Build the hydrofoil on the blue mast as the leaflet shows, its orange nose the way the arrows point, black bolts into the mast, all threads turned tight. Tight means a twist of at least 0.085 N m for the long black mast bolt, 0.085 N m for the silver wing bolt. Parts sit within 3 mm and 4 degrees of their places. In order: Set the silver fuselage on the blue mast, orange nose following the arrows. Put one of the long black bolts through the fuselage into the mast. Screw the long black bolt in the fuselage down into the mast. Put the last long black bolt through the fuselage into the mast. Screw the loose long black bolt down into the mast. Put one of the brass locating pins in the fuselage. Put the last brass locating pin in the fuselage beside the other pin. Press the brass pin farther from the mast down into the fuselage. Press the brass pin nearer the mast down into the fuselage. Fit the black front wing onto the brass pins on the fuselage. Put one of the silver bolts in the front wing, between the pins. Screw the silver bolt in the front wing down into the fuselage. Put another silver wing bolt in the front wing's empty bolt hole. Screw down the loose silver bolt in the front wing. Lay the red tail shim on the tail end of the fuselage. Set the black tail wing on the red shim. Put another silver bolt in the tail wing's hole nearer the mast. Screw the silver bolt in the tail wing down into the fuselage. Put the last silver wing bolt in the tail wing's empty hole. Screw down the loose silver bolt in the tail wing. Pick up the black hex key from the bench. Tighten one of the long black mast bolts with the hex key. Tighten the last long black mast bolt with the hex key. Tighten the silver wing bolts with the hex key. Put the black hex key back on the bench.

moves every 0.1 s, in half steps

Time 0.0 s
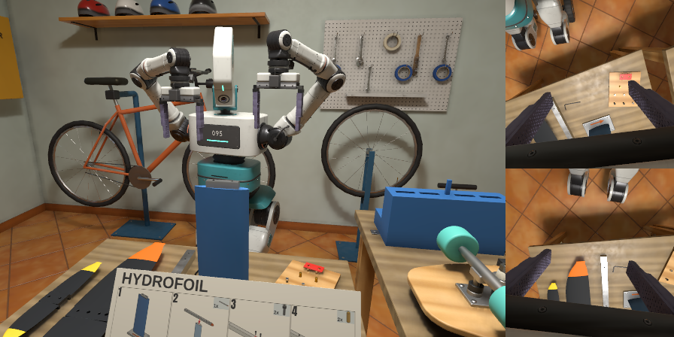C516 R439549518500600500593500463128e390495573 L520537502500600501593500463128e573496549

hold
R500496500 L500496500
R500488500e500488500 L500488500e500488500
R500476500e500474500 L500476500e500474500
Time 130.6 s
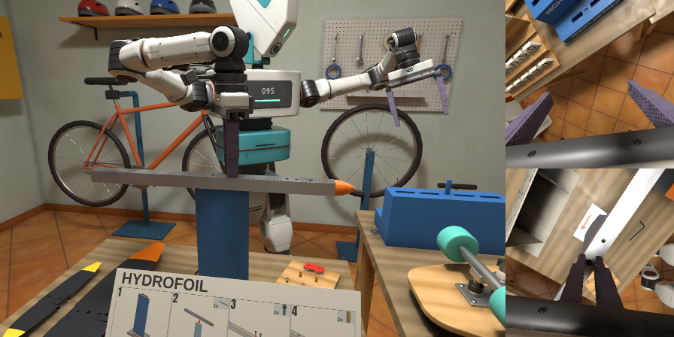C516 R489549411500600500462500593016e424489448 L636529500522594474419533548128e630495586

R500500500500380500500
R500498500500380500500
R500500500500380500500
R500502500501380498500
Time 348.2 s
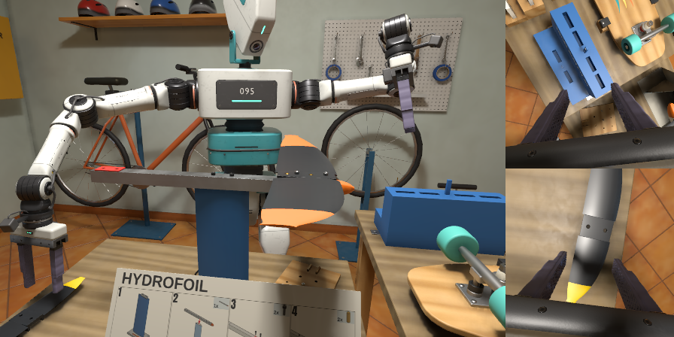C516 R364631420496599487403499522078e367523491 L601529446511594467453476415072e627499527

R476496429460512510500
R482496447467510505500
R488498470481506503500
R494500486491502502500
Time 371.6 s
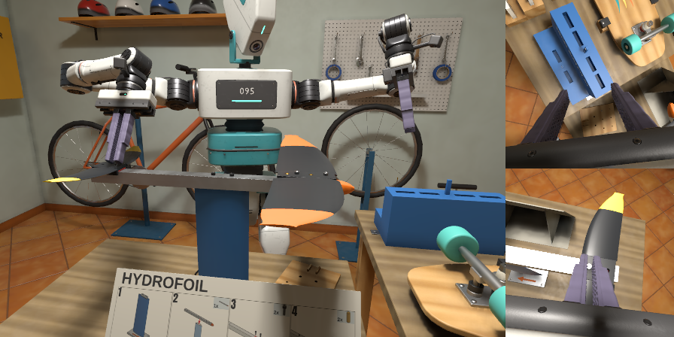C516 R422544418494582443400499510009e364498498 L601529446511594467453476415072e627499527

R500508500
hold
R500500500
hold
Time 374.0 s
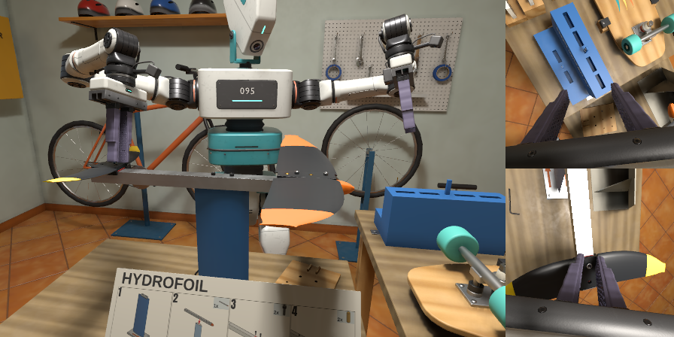C516 R423545420499596474472474408021e370493489 L601529447511594467453476415072e627499527

R491506504523412521500
R493504502522410517500
R498502501523410513500
R498500499523410508500
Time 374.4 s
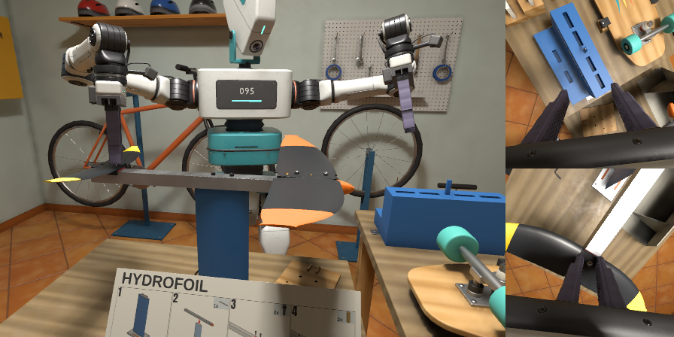C516 R422546420500600491538492408021e374492484 L601529446511594467453476415072e627499527

R498500499519410505500
R500500500513410504500
R500500500508410502500e511498489
R500498500504410501500
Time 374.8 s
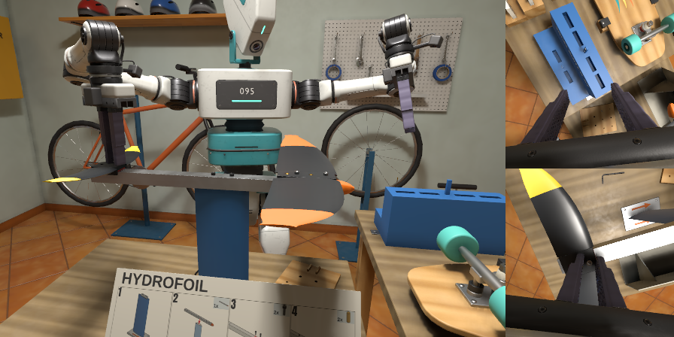C516 R422546420500600500588500452021e378492480 L601529446511594467453476415072e627499527

R500498500500410500500
R500500500500410500500
R498502499500410500479e501502498
R501500498500410500500
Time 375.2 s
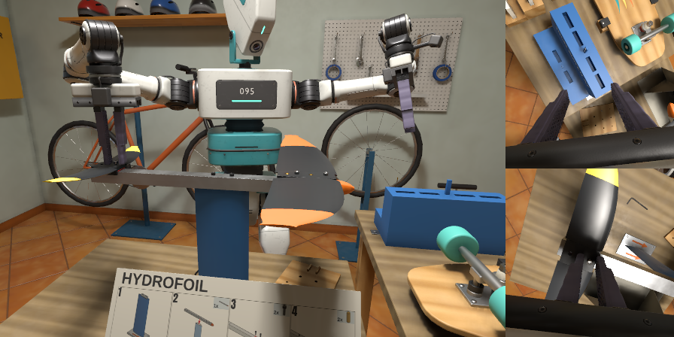C516 R422546420500600500598500517021e378493479 L601529446511594467453476415072e627499527

R500500500500418500500
R500500500500450500500
hold
hold
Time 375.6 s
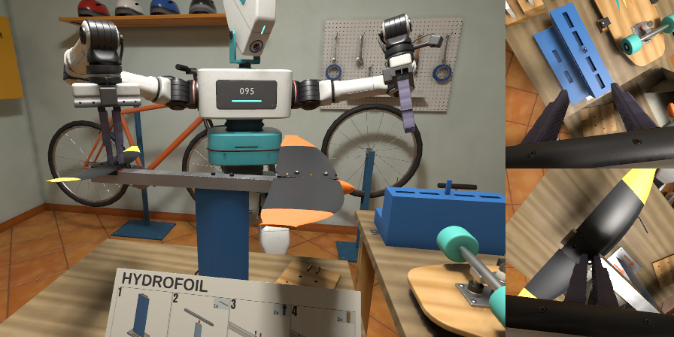C516 R422545420500600501589500546009e378493479 L601529446511594467453476415072e627499527

hold
hold
R500500500500550500500
R500500500500600500500e499492504
R500500500500618500500
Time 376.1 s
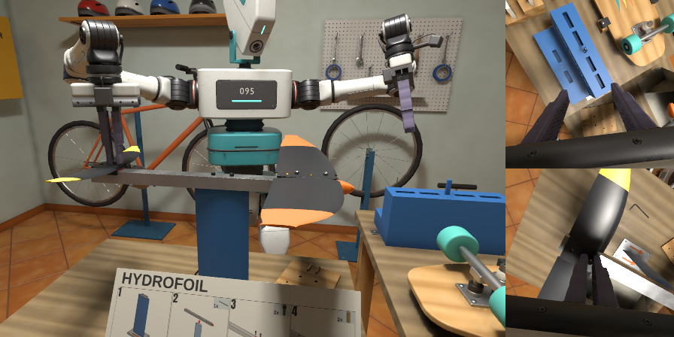C516 R422545420500600500599500512009e378493479 L601529446511594467453476415072e627499527

R500500500500618500500
R500500500500618500500e502492501
R500500500500620500500
R502500501500620500500
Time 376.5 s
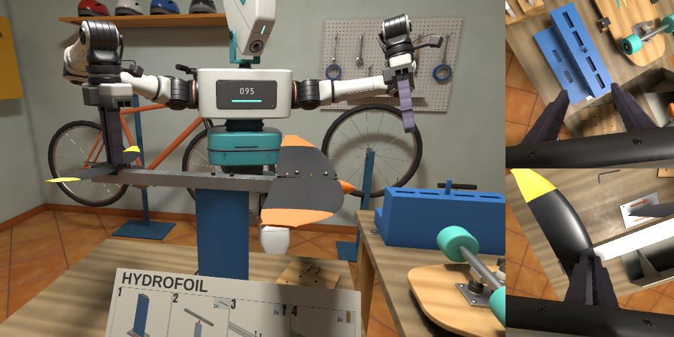C516 R422545420500600500571500430009e378491480 L601529447511594467453476415072e627499527

R502500501500620500500e502490501
R502500501500620500500
R502500499500620500500
R502500499500618500500e504490501
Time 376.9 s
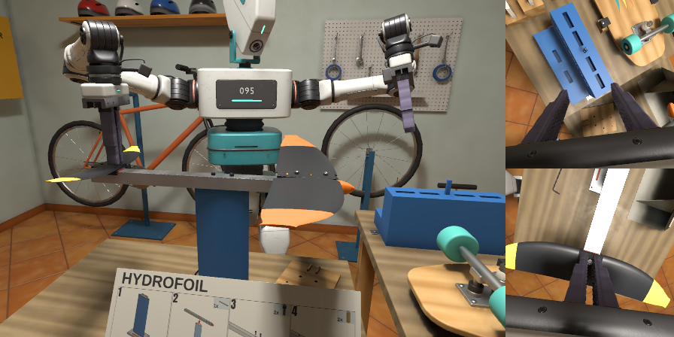C516 R422545420500600500490500401009e378490480 L601529446511594467453476415072e627499527

R502500499500618500500
R502500499500620500500
R502500499500620500500
R501500498500620500500e501488504
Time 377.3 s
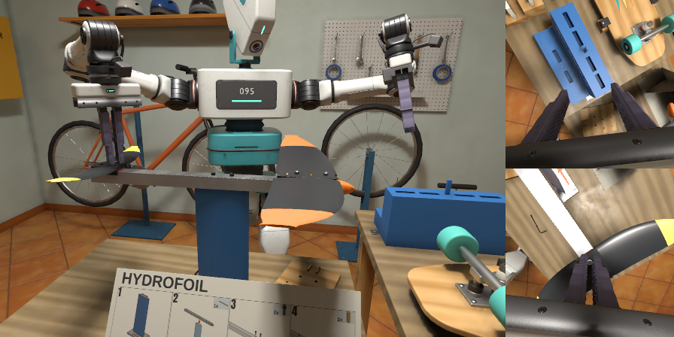C516 R422546420500600501416500445009e378488480 L601529447511594467453476415072e627499527

R501500498500620500500
R501500498500620500500
R501500498498620499500
R501500498499620502500e503486505
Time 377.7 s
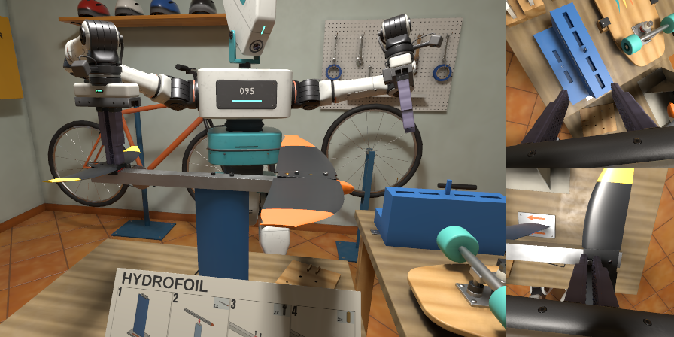C516 R422546421500600500405500532009e378486481 L601529446511594467453476415072e627499527

R501500498500620500500
R501500498500620500500
R501500498500620500500
R501500498500620500500e506484502
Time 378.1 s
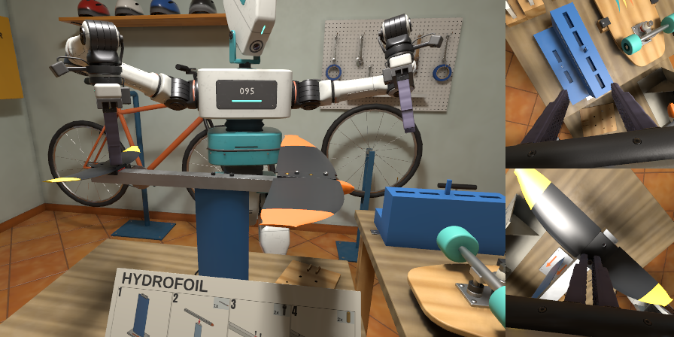C516 R422546420501600500466500594009e379484482 L601529447511594467453476415072e627499527

R501500498499618502510
R500500500499618502507
R500500500500604500500
R500500500500522500500
